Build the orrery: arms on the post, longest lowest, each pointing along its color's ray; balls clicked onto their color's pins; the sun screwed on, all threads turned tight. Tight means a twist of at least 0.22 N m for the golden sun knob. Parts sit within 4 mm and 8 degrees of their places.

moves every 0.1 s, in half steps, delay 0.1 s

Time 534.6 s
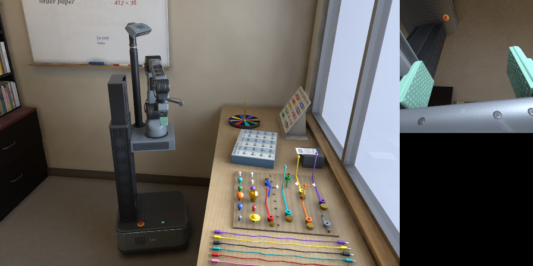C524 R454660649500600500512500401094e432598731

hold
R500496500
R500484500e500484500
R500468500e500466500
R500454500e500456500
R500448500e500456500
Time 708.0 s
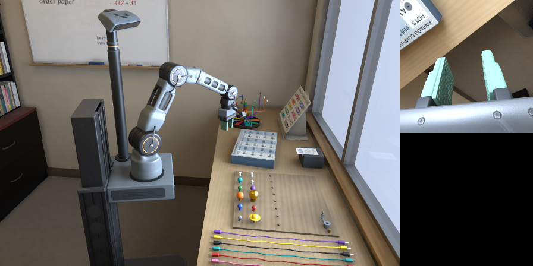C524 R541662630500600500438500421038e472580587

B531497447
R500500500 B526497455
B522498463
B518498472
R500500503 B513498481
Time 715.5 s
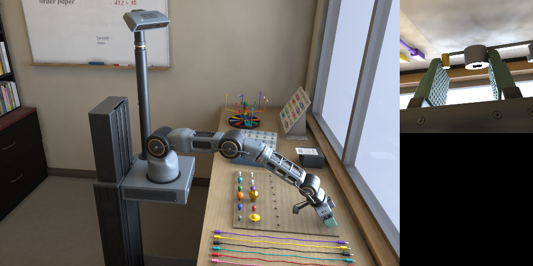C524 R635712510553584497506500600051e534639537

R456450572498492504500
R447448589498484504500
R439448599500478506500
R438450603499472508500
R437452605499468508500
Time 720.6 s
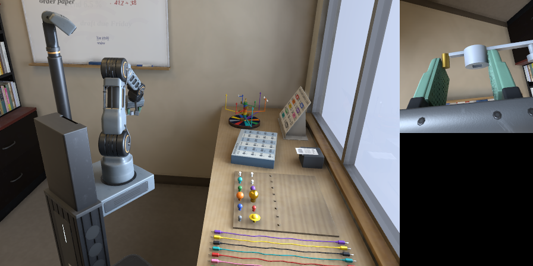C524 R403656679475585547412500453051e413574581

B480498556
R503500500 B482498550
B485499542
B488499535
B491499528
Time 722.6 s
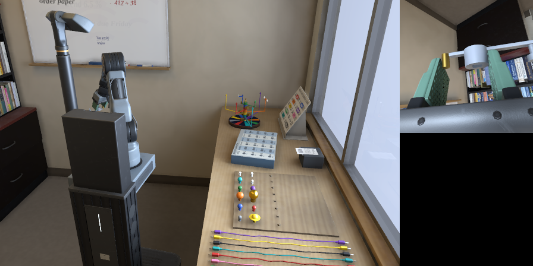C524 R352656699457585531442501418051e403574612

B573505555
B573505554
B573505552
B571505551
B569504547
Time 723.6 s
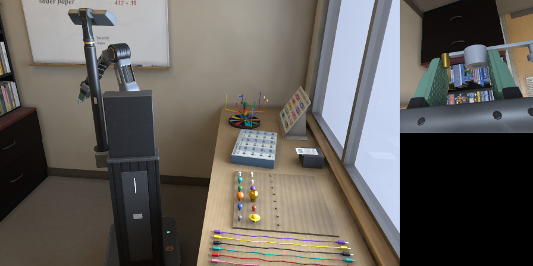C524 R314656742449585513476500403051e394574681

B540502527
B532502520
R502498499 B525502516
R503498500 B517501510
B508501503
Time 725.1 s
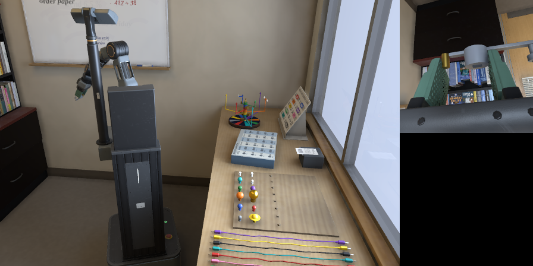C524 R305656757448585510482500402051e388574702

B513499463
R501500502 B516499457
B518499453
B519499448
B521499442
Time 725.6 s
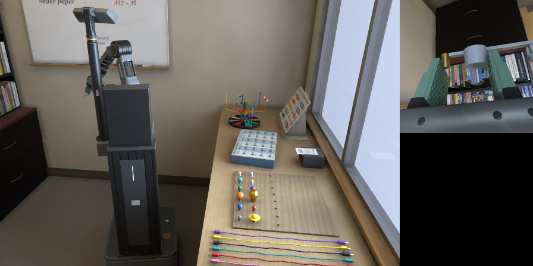C524 R317656779450585517469500405051e390574712

R503498500 B523498437
B525498432
B526498429
R500500500 B527498427
R500500500 B529497422
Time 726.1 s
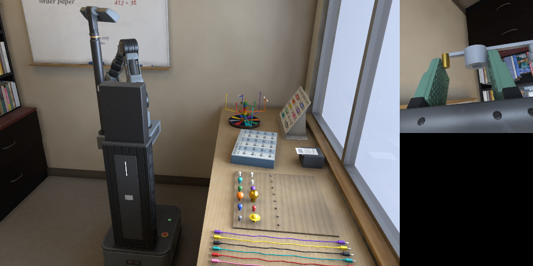C524 R342656809455585528448500414051e398574727

B531497418
B531497418
B533497416
B533496415
B534496413
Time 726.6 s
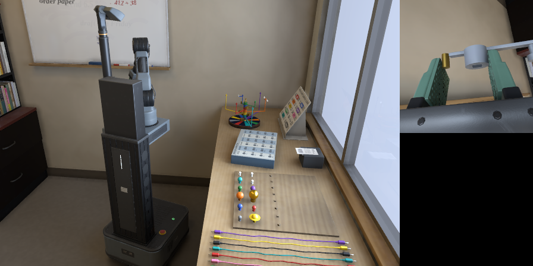C524 R384656839465585540425500434051e413574744

B533496414
B534496415
B535496414
B535496415
B535496414
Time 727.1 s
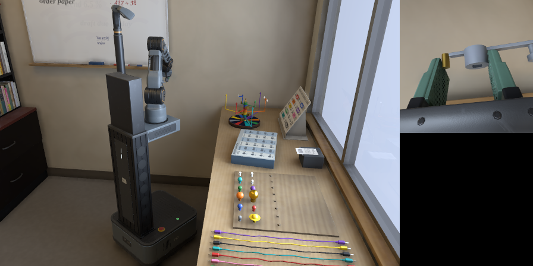C524 R438656857480585549408500461051e434574757

B533496416
B533496418
B533496420
B532496421
B531497423
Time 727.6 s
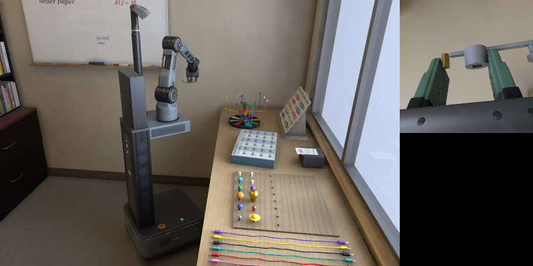C524 R494656856496585553400500493051e459574762

B530497427
B529497428
B527497432
B526497437
B525497441
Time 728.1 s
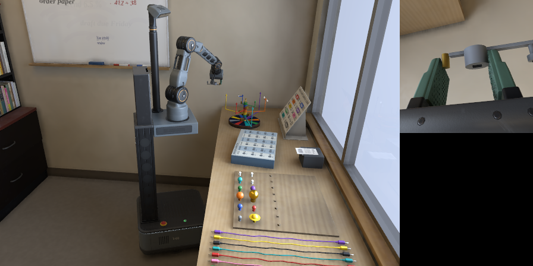C524 R540656840511585552402500521051e481574760

B523498446
B521498450
B519498454
B517498459
B515498464
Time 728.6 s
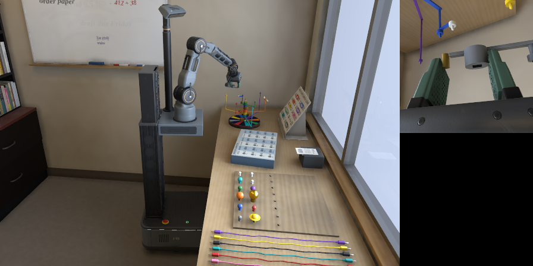C524 R571656820522585548409500541051e497574754

R498500501 B513498468
B511498473
B510498478
B507499483
R498498501 B505499488
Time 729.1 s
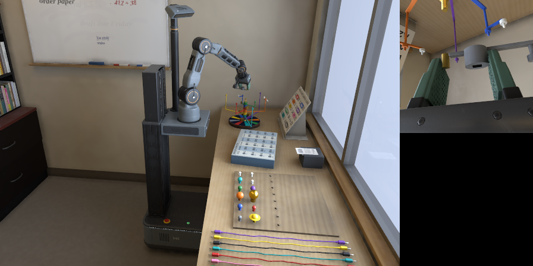C524 R586656808527585546414500551051e505574750

B502499491
hold
hold
hold
hold
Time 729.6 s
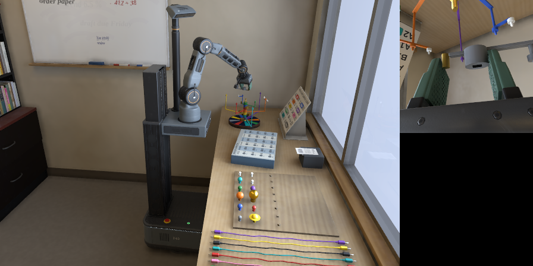C524 R587656806528585545415500552051e507574749

hold
hold
hold
R502508499500492500500 B500500500
R502514496498484501500
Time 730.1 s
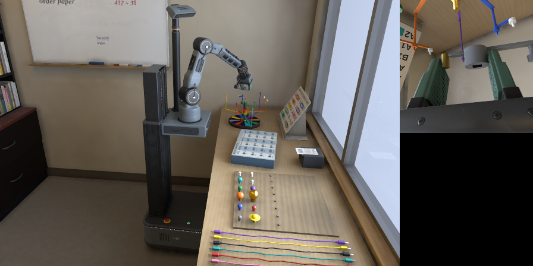C524 R588656806528585545414500552051e507574749

R502520496497472503500
R500522494496460501500
R500522494498454501500
R500522494501452502500
R502522496503454500500
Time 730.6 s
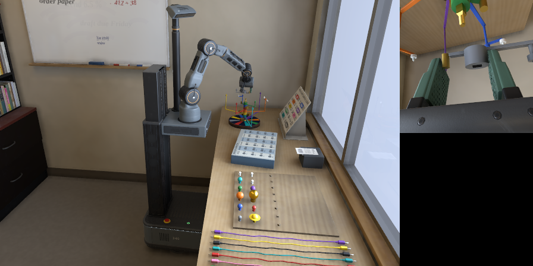C524 R588662804511586550402500522051e513576750

R500522494503456500500
R500520494503466500500
R502516496503478500500
R502510499503490500500
R502502499502496499500
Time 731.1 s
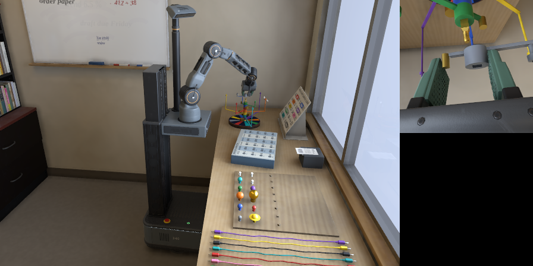C524 R588667803495585553400500491051e522580751

hold
hold
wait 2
R505502506
R509506514
R509512514
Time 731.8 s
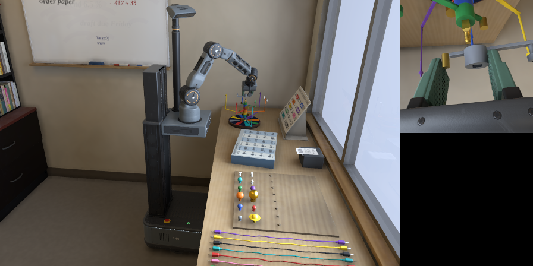C524 R589667804495584553401500490051e523581752

R506516508500502500500
R503522503
R501528502
R500526500
R500520500
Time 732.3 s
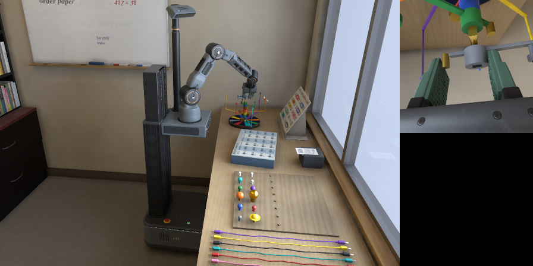C524 R590672806495585553400500491051e526583753

R500514500
R500514500
R500516500
R500518500
R499512498
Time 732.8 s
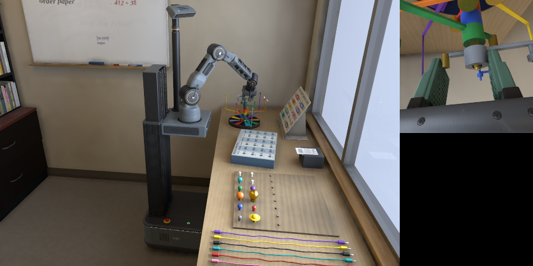C524 R590677806495585553400500491051e528584754

hold
hold
R500500500
R500500500500500500513
hold
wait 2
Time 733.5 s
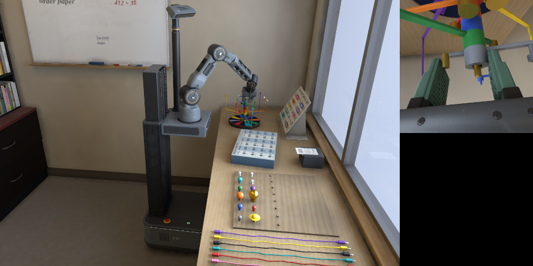C524 R590679806495585553400500491053e529585754

hold
hold
R500498500
R500484500
R500468500
R499458496
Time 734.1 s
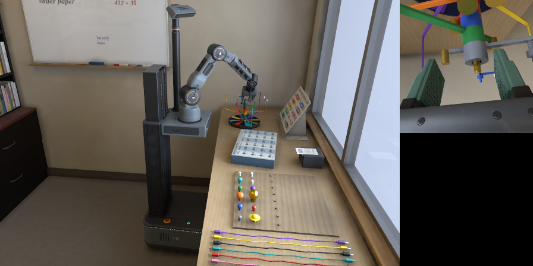C524 R590676806495584553400500491064e528584754

R497458490500500500468
R491466468
R482480442498502501500
R472496414497506505500
R464506392495510507500
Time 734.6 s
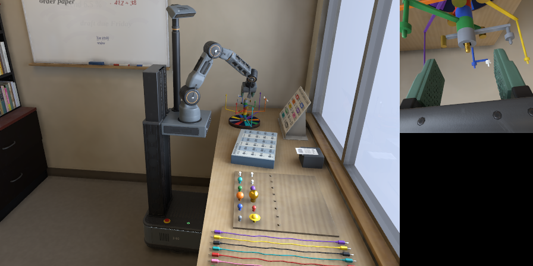C524 R587668797495585553400500492064e522580750

R462514380492514509500
R459520377489520512500
R459526377486526514500
R461528376484530516500
R462528375484532516500
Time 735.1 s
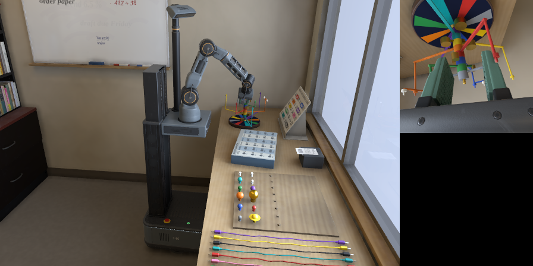C524 R577673765496588547401490511033e513575740

R462530375484534516500
R464530374484536516500
R465530375483536514500
R468530372483536514500
R471530373485534513500
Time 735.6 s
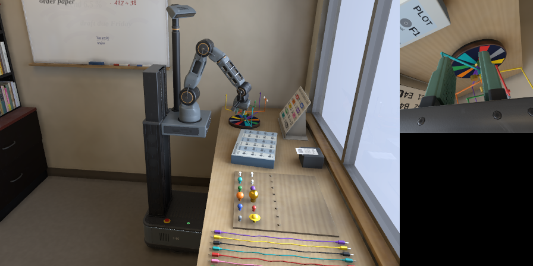C524 R567680732497593536412481543032e510574732

R474528370483536511500
R475528369482536510500
R480528371484536509500
R482528371484536509500
R484528370484538509500
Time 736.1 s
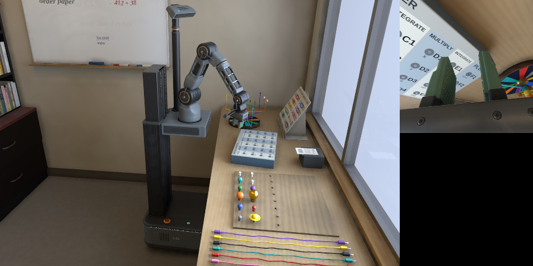C524 R561687698498597524433481571032e513577721

R485530368485538507500
R488528368484538506500
R491528369484538506500
R491528369484538503500
R493530367486536502500
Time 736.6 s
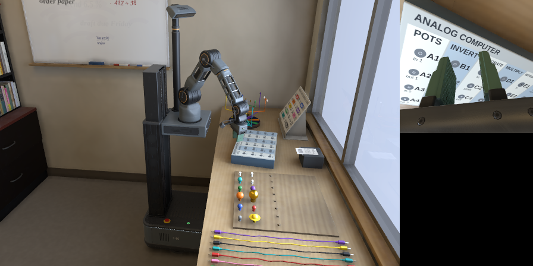C524 R557695663499599512462488592032e517585705

R494530369486534502500
R494532369486532502500
R494536369487526500500
R493540375492520499500
R496544390494512500500
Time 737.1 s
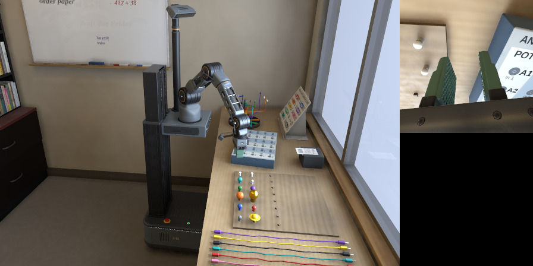C524 R555703629500600502489498599032e520599687

R496546409497506500500
R499542443497502500500
R500536472
R502522490
R502512496
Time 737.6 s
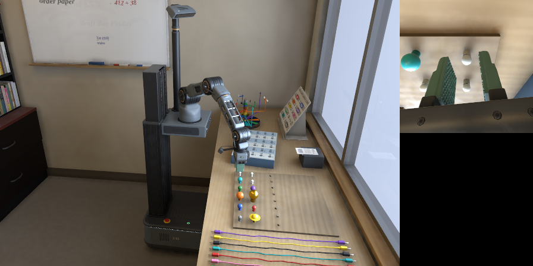C524 R554714612500600501494499600032e521617675

hold
hold
hold
R498514501
R497526503
R497530503
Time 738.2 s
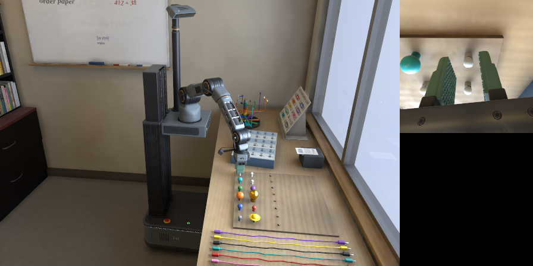C524 R555715612500600500493500600032e521618674

R498524501
R498514501
R501506502
hold
R500500500500500500468
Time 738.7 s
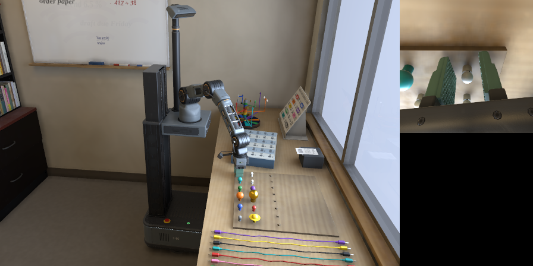C524 R554721613500600500493500600032e521621673

hold
hold
hold
hold
hold
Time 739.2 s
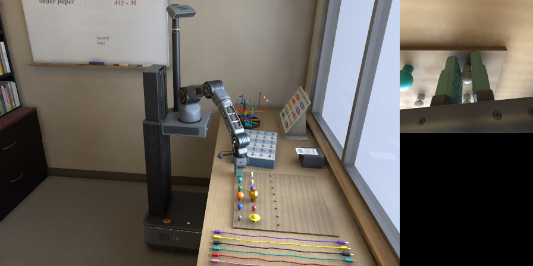C524 R554721613500600500493500600013e521621673

hold
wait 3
R501482502
R502462506
R505438525
R510422546500498500500
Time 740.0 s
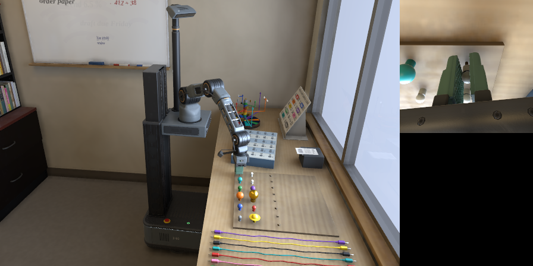C524 R554717613500600500493500600012e521618675

R518420577500494500500
R523428604500488500500
R528442620501482502500
R531454626503476500500
R530464629503468500500
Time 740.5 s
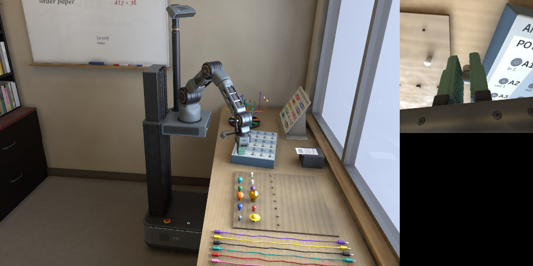C524 R559698635500600499485501599012e520596690

R529468630501464502500
R529472633501462502500
R530476632502462499500
R529478630502460499500
R527478631503460500500
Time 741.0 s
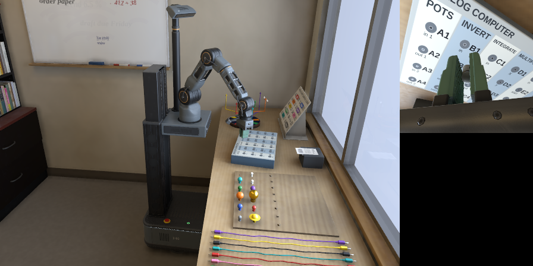C524 R567689669500600499455501589012e519583711

R524478634501460502500
R523478632500462500500
R520478632502462499500
R519478634503460500500
R517478635501460502500
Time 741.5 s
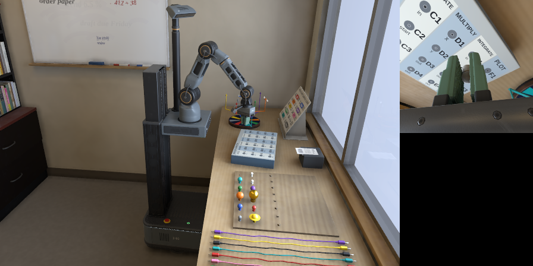C524 R573683705500600499426501568012e514576728

R516478636501460502500
R513478636503460500500
R512476634503460500500
R510476636503460500500
R507478635502460499500
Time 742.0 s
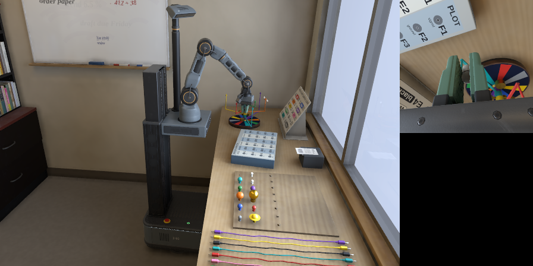C524 R576677740500600499407500537012e510574739

R504478635500462500500
R504476638501462502500
R503478636503462500500
R501480638503462500500
R500480636500466500500
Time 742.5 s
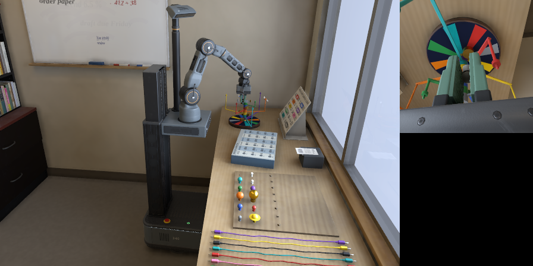C524 R577671777500600500400500502012e511575749

R501482638500470500500
R501488638503478500500
R500494633503484500500
R501504612
R500514587500496500500
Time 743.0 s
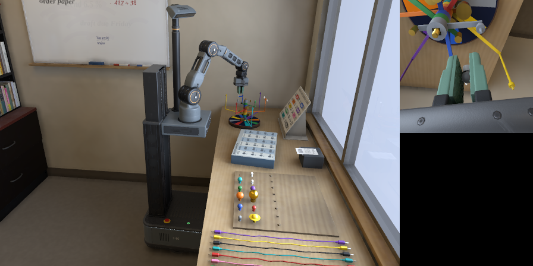C524 R577667812500600500402500478012e517581763

R501522551
R501526523
R501518507
R501510502
hold
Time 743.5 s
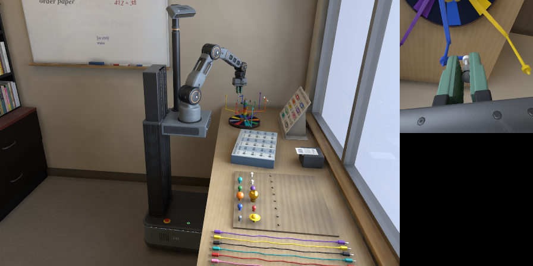C524 R577672825500600500403500477012e521586771

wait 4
R499500498
hold
hold
hold
R500502503
R500506503
R500510503
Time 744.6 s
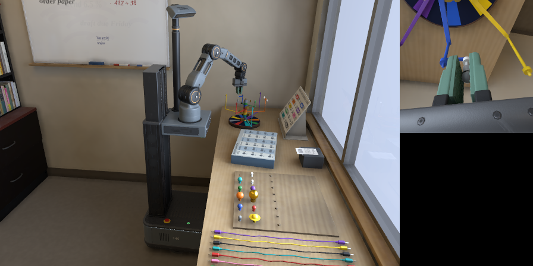C524 R577672825500600500403500477012e521587771

R500510500
R500510500
R500512500
R498516501493500495500
R497520503488500492500
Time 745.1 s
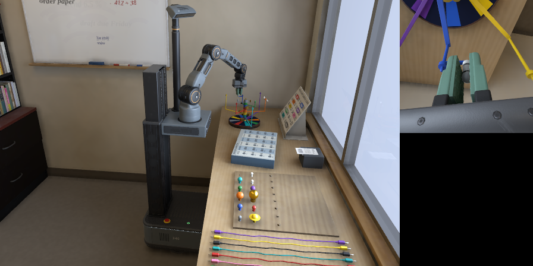C524 R577675825500600500403500477012e522587772

R497524503488500492500
R497526503492500494500
R499524498495500497500
hold
R499512496500500503500
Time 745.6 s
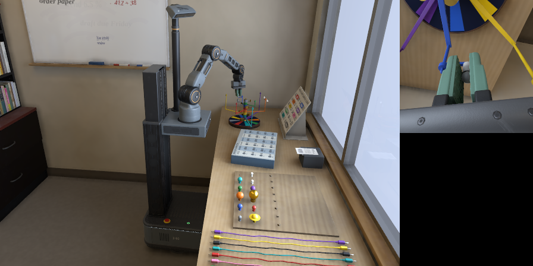C524 R576678826507600493403505477012e521589775

R499500496504500507500
R502492493509500511500
R502486493512500511500
R502486493508500506500
R500490497
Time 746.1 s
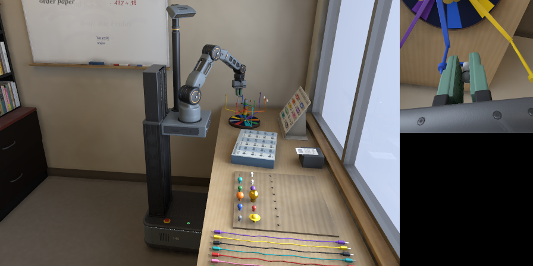C524 R576676825501600499403501477012e522588773

hold
hold
R501498502500500500511
hold
hold
R498498501
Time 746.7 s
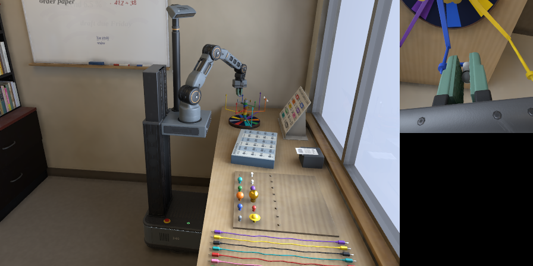C524 R577675825500600500403500477012e522587772

hold
hold
R500498500
R499484498
R500470497
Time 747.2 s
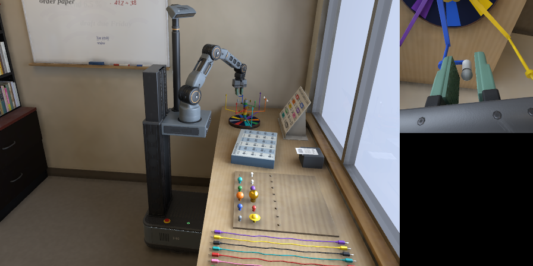C524 R577674825500600500403500477023e522587772

R499464490
R498466476500500500509
R493476446
R489488415
R484500391
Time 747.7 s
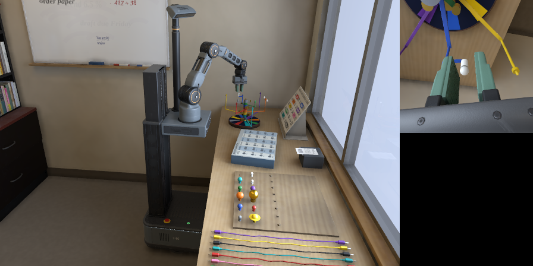C524 R576667817500600500403500477023e518583767

R482508376497498500500
R480514371
R481516369497498500500
R483520368494498500500
R482520371494498500500
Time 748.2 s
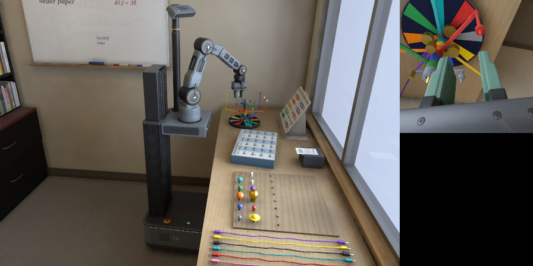C524 R571669784501600499403500475032e508575751

R482522371494496500500
R484522370495496497500
R485522368493498498500
R488522368494498500500
R490524367494498500500
